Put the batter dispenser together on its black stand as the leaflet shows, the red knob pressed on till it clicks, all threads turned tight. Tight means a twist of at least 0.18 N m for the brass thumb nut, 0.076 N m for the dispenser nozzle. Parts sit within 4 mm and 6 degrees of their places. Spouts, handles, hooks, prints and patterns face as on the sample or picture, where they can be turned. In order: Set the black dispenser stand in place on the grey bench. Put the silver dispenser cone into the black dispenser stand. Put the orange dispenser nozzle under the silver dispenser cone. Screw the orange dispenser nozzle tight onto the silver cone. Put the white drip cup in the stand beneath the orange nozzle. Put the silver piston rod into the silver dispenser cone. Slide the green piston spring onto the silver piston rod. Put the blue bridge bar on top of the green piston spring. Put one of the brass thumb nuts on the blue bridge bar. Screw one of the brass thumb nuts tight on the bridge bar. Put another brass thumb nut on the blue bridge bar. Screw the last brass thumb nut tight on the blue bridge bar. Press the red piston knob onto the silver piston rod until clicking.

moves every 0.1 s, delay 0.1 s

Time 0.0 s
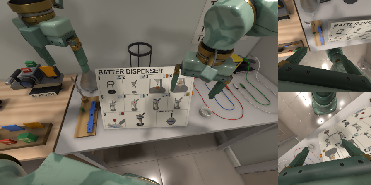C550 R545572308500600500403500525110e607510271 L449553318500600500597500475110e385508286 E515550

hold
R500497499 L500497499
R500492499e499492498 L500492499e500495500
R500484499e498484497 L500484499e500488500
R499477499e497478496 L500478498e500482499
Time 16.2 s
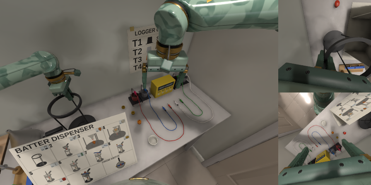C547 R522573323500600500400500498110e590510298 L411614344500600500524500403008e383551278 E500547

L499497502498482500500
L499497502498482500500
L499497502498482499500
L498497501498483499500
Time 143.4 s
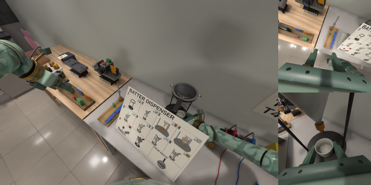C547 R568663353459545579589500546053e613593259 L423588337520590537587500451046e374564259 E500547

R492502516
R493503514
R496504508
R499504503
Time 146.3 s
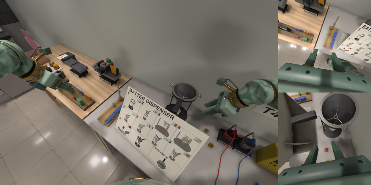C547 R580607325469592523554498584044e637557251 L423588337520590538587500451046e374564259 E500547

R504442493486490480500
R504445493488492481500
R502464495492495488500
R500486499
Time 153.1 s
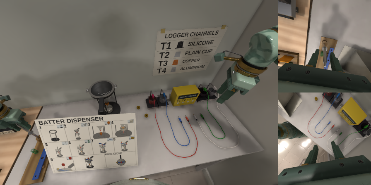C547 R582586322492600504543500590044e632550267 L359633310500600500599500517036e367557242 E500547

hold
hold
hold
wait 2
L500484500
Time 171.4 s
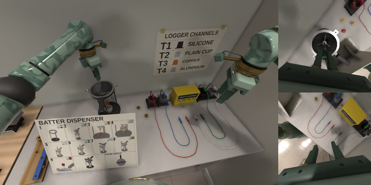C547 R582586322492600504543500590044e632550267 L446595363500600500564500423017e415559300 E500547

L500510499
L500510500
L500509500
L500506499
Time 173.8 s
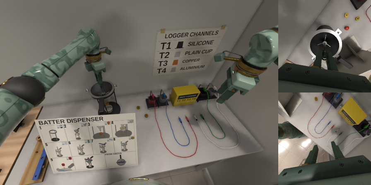C547 R582586322492600504543500590044e632550267 L447602364493600494564500423017e421559302 E500547

hold
L500510500
L500520499
L499525499
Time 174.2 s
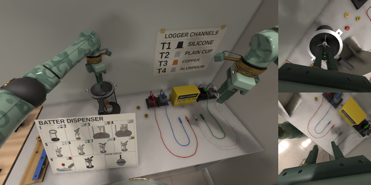C547 R582586322492600504543500590044e632550267 L447606364493600494564500423017e422561302 E500547

L499525499
L499524499
L499522499
L500517499
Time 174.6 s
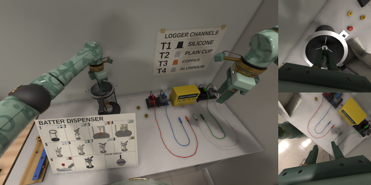C547 R582586322492600504543500590044e632550267 L446617364493600494564500423017e423566300 E500547

L500510500500500500516
L500504500
hold
L500500499
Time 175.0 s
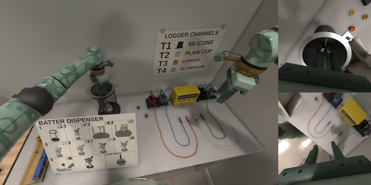C547 R582586322492600504543500590044e632550267 L447620364493600494564500423033e424567300 E500547

hold
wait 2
L500483500
L499467500
L497464499500499500500
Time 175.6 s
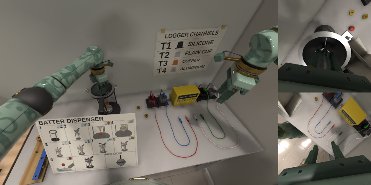C547 R582586322492600504543500590044e632550267 L447615364493600494564500423033e422565301 E500547

L492470495499498500504
L479484489497494500500
L467498483496491500504
L456510478495488501500
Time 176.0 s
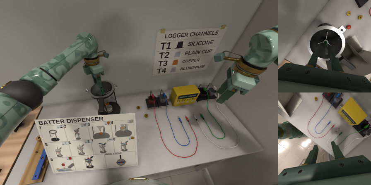C547 R582586322492600504543500590044e632550267 L440605360493599491569498428041e413561299 E500547

L449517474494485501505
L447520472494485501500
L447521472494485501505e468510475
L449521473494485501500
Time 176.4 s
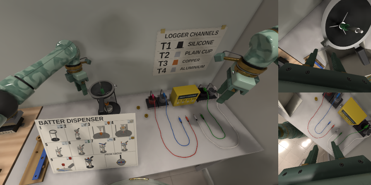C547 R582586322492600504543500590044e632550267 L419613349495598482583494444051e398565289 E500547

L451521472494485501500
L452521470494485502500
L455522469494485502500
L459523467494485502500
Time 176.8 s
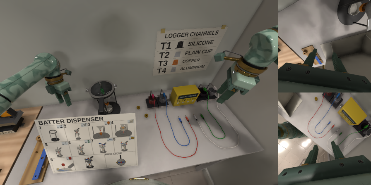C547 R582586322492600504543500590044e632550267 L398622336499596473593492465051e388567278 E500547

L463524465495486502500
L468526462494486502500
L473528459494485503500
L480531455494485503500
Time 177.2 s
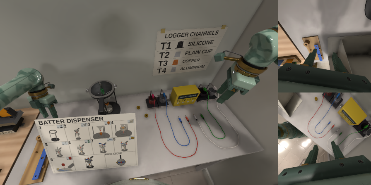C547 R582586322492600504543500590044e632550267 L383633320503593465599492488051e381569267 E500547

L486532451493486503500
L490533450493487504500
L493533451493487504500
L495532458495490503500
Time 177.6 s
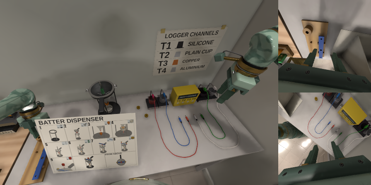C547 R582586322492600504543500590044e632550267 L377648299506590457600498509051e376571256 E500547

L498529469497494501500
L500518483499497501500
L501506495
L500500500500500500500
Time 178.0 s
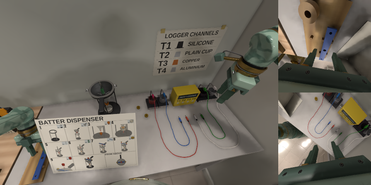C547 R582586322492600504543500590044e632550267 L376658289508588454598500518051e376572252 E500547

hold
hold
L501510494
L503519489
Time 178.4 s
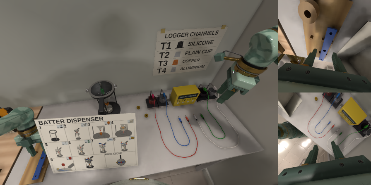C547 R582586322492600504543500590044e632550267 L376659288508588454598500518051e376573252 E500547

L503518489
L501512492
L501506496
L500502499500501500500
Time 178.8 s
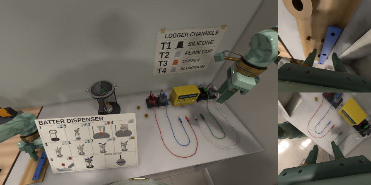C547 R582586322492600504543500590044e632550267 L377666284508588454598500518051e377576251 E500547

L500500500
L500500500500500500471
hold
hold
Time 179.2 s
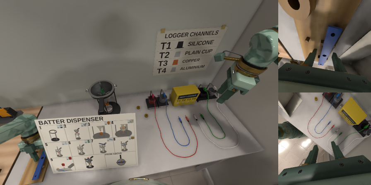C547 R582586322492600504543500590044e632550267 L377666284508588454599500517033e377576251 E500547

hold
hold
L500499500500500500497
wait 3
L498486509500501500500
L497472520501503500500
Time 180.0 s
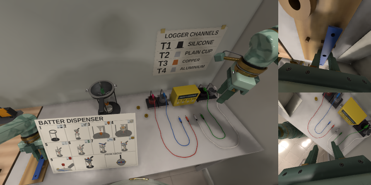C547 R582586322492600504543500590044e632550267 L377665285508588453599500517024e377575251 E500547

L495466532502507500500
L493466540502511499500
L492465546502514499500
L492465547503515500500
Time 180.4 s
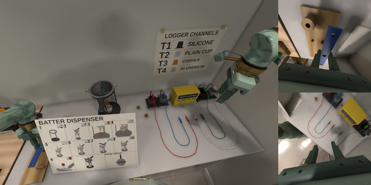C547 R582586322492600504543500590044e632550267 L374651299503589455600499505024e378572260 E500547

L492465547503515500500
L494466546503514499500
L499467543503514500500
L504467541502515500500
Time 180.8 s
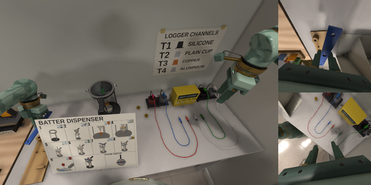C547 R582586322492600504543500590044e632550267 L371635320495591459599498483024e385568274 E500547

L509468537502515500500
L515470534502515500500
L520470531502515501500
L525471528501515501500
